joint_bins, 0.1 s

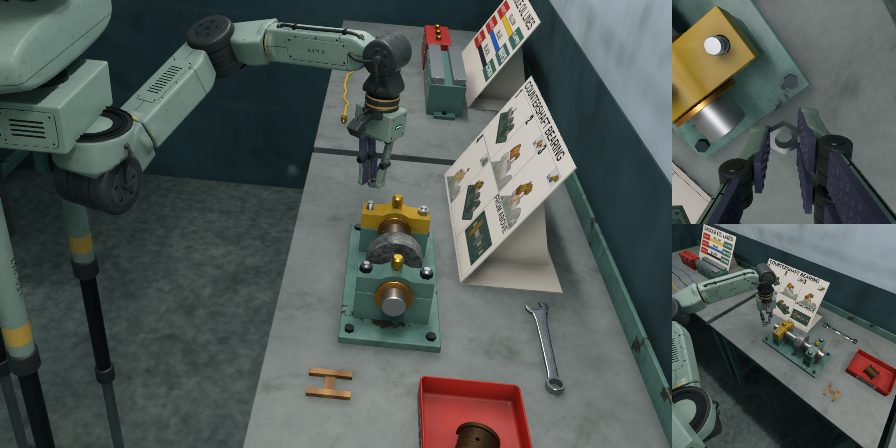R joints -71 113 81 93 -113 -97 -79, 701 180 993, 0 0 -100, -81 59 0, 18. Torso joints 618. Base. Camera 683 -1016 1651, -3 84 -55, 99 8 6

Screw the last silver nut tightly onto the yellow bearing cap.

130 129 127 129 126 127 81 0 129 128 128 128
